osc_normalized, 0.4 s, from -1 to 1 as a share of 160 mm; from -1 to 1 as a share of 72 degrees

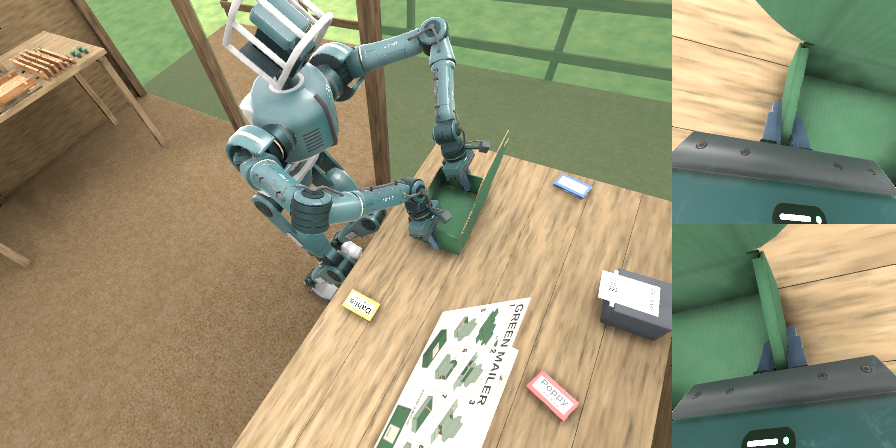R 540 -104 822, 42 -2 -91, -1 -100 2, 10. L 548 127 834, 42 1 -91, -2 -100 -2, 8. Base. Camera 707 -668 1744, -41 43 -80, 84 51 -16

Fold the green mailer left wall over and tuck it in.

[0.000, 0.000, 0.000, 0.000, 0.000, 0.000, 0.83, 0.001, -0.006, -0.111, -0.002, 0.005, 0.000, 0.85, 0.000, 0.000, 0.000]
